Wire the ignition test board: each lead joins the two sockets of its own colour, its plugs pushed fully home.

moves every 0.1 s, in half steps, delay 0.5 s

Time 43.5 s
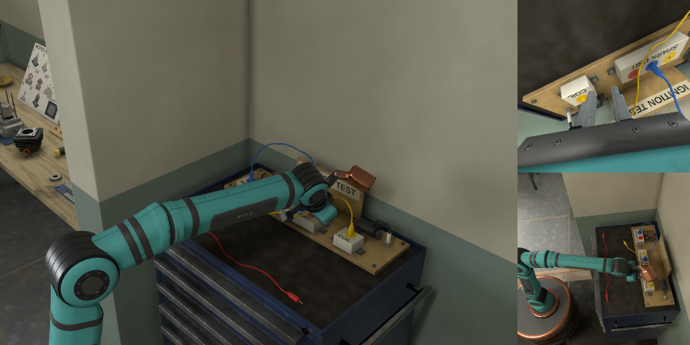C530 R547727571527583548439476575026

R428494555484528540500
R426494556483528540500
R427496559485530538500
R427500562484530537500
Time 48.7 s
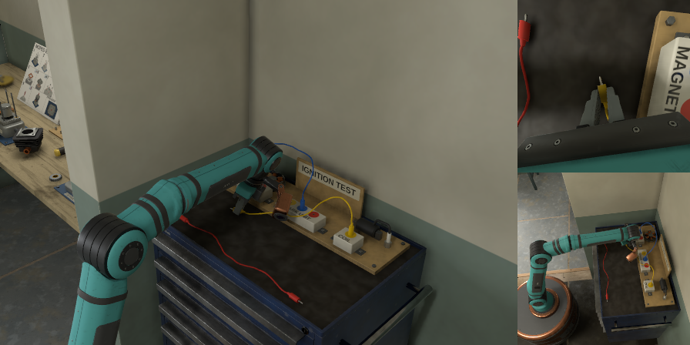C530 R488748613468594515540499592013

R539454489501476458500
R543456488502476457500
R546460487502478457500
R547460488503478456500
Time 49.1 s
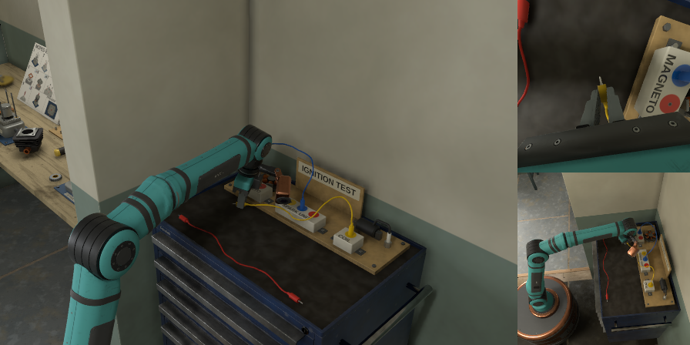C530 R491741612487598513528491596013

R549462489503478455500
R550464490503478456500
R553466491503478455500
R553468491502476457500
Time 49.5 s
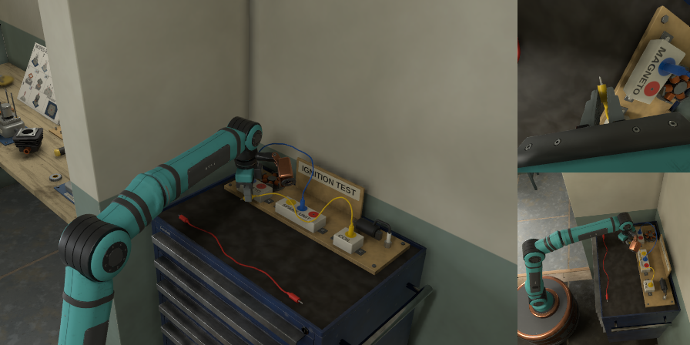C530 R497735610509599514512485598013

R553472493502476456500
R553474494501476456500
R553476495503478457500
R555478498504478456500
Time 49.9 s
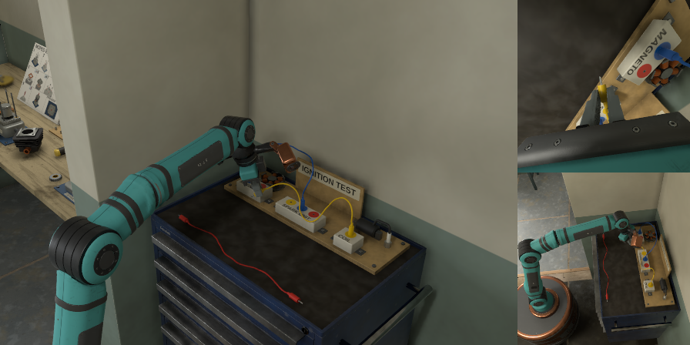C530 R505729609531594517496483599013

R555482501503478456500
R553484504502478456500
R547488505501478458500
R542492508503480462500
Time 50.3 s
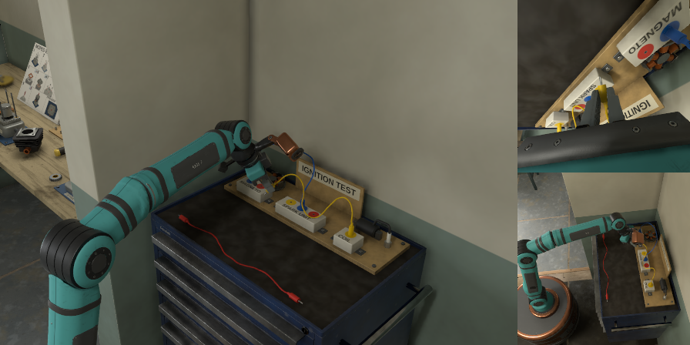C530 R513725608547585522481485597013

R533496509502482467500
R524500508502486474500
R513498506
hold
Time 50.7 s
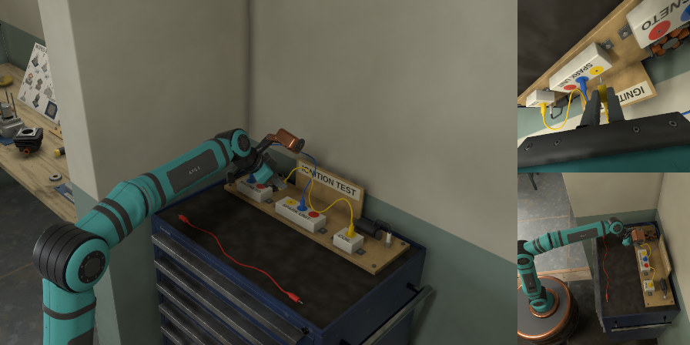C530 R522722608563571530466491594013

R500496500501498497500
hold
R499498498
hold
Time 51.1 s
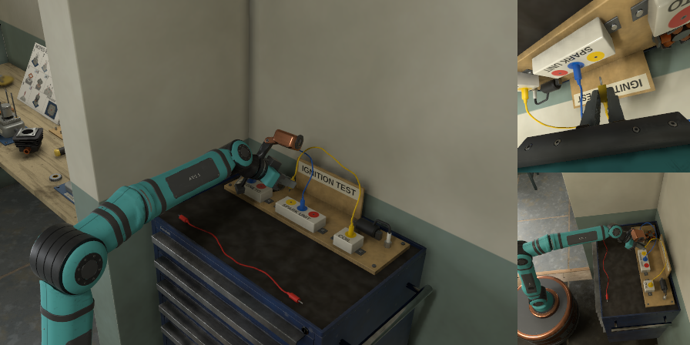C530 R529721610573556539454499589013

hold
hold
hold
hold
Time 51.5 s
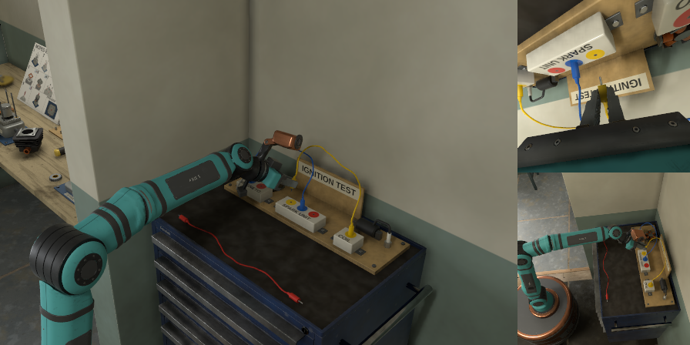C530 R530721610574553541452500588013

R498512497504502492500
R497526495510502482500
R494536494513500477500
R492536496515498475500
R492530496510498483500
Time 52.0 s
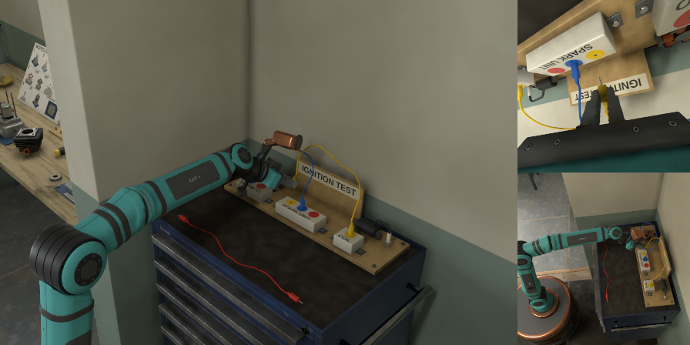C530 R530721610574553541452500588013

R495526496
R496522498502500496500
R499520498
R499518498
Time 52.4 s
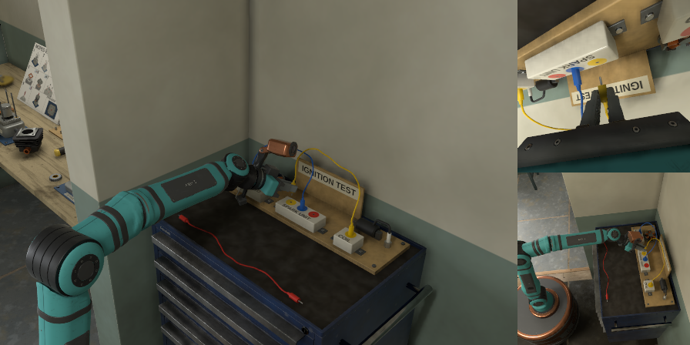C530 R529725610579544543453500588013

R500518497
R499520498
R499522498
R499520498
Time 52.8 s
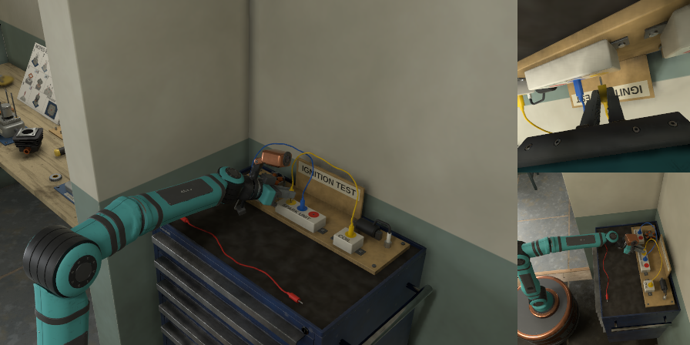C530 R529730610581538544452500588013

R499520498
hold
hold
R499506498
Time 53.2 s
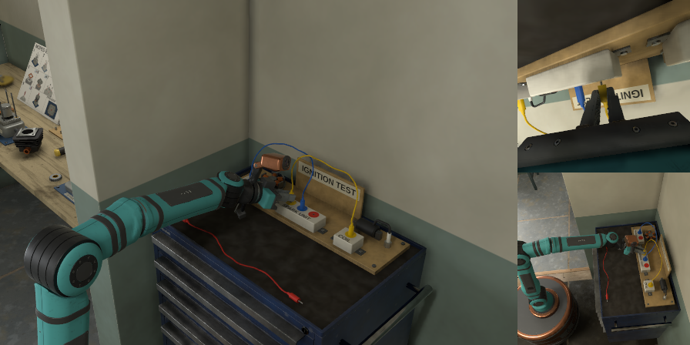C530 R529733610582537545452500588013

R499500498
hold
hold
hold
R499496498500500500500
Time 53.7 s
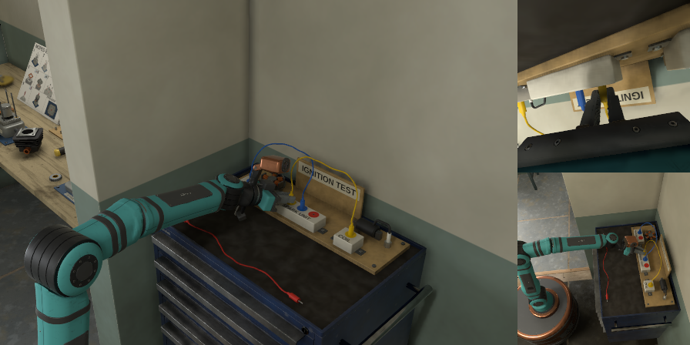C530 R529734610582536545452500588013

hold
hold
hold
R499496498500500500513
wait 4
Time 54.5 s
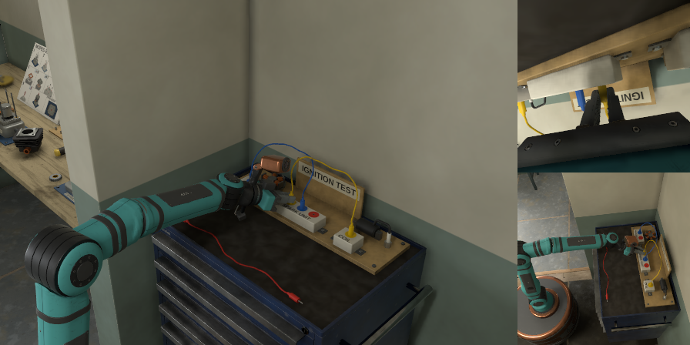C530 R529734610582537544452500588013

hold
R485490489
R472482481500500503500
R464478477503506510500
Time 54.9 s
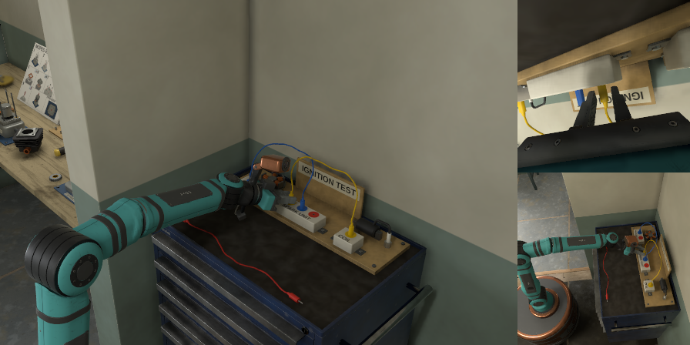C530 R529734610582537544452500588026

R462478478504512519500
R459482480505518531500
R453482480506522538500
R443484478506524541500
R440486478507526542500
R436488479506526543500
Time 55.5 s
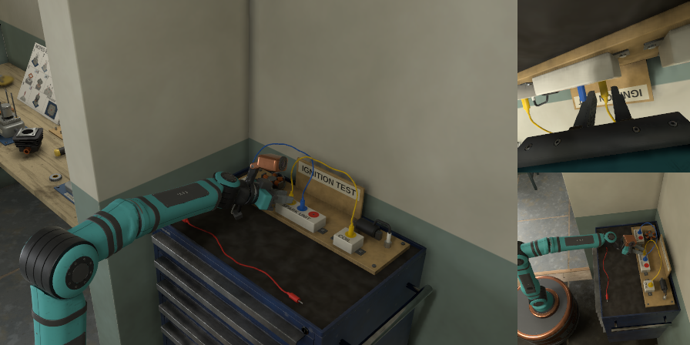C530 R525732608581538544453500588026

R432488480505526542500
R429490480506526542500
R428492482506526542500
R425494482505526543500
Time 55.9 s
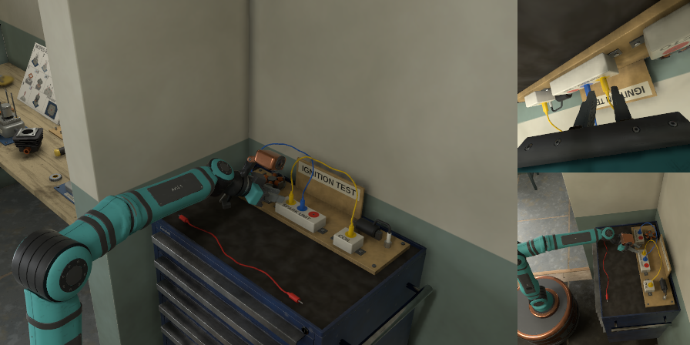C530 R520730605578549538462490592026

R425494483505526543500
R423496484505526543500
R425496486507526542500
R425498485507526542500
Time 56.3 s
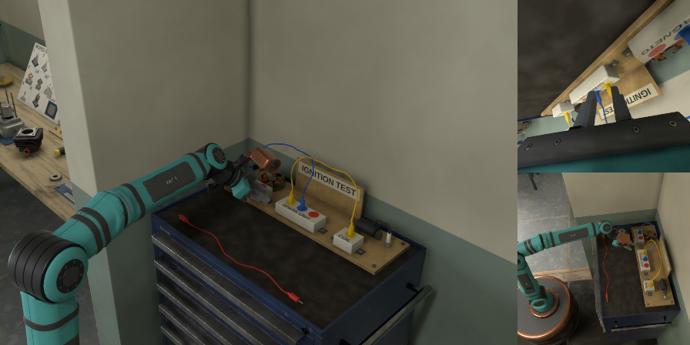C530 R508728602568567528482479596026

R423500486506524542500
R422500487507524543500
R423502487507524543500
R423504489506526544500
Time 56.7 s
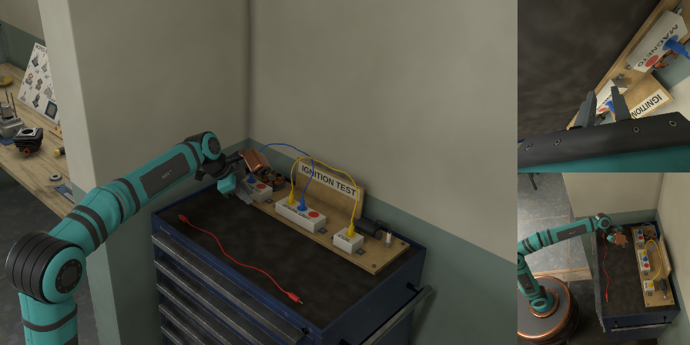C530 R498728600556580522499474596026

R424504491505526544500
R427506493505526543500
R426508494506526542500
R430510494507526542500
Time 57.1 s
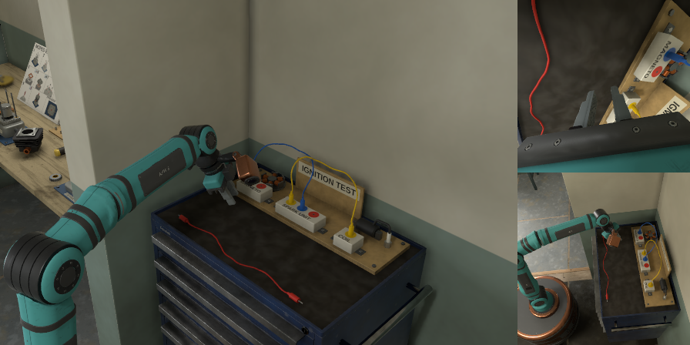C530 R485728598540590519519472594026

R431510496506526543500
R436512498507526544500
R440516500507524543500
R448518500506524541500
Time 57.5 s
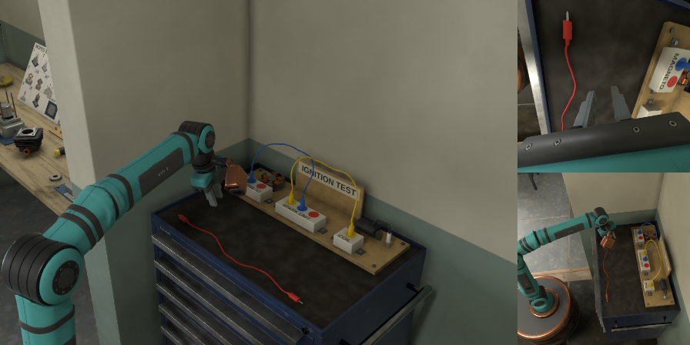C530 R471729596517597518541476588026

R456518503505522539500
R468516503505518532500
R479514505504514524500
R488508502503510516500
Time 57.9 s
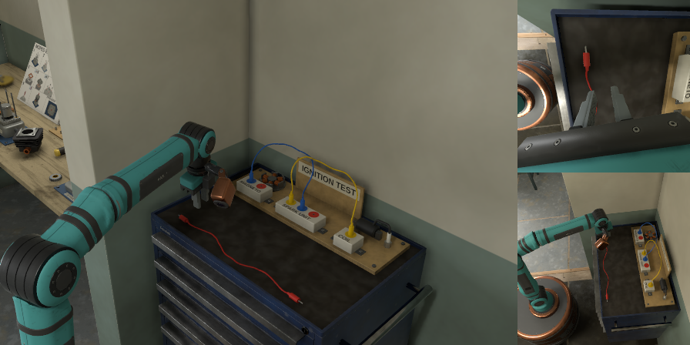C530 R460731596497598521558485580026

hold
hold
hold
hold
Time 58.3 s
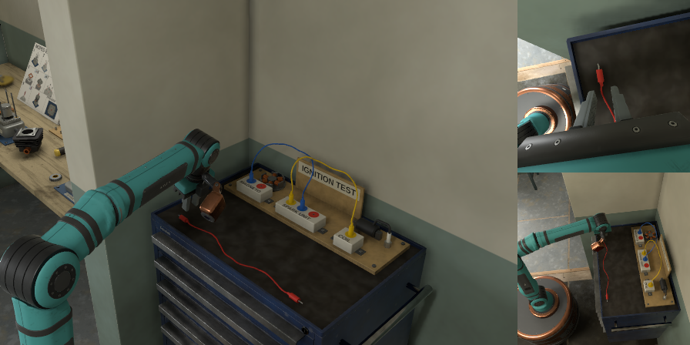C530 R453734596480595525570496571026

R489518507
R478538519
R474556521
R478558519
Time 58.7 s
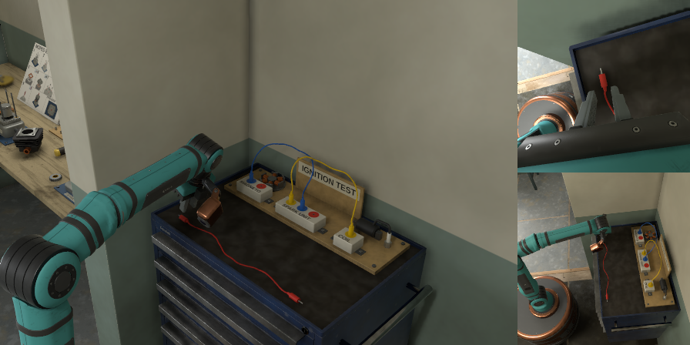C530 R451735597474593528573500568026

R487552510
R494540503
R498526498
R500514498
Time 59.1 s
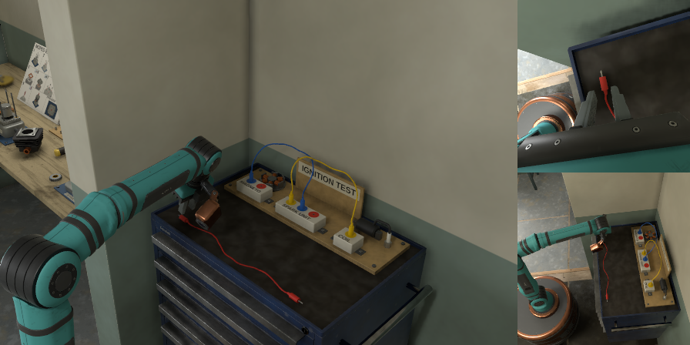C530 R449739599474593528573500568026

R500506498
hold
hold
R500498498500500500474
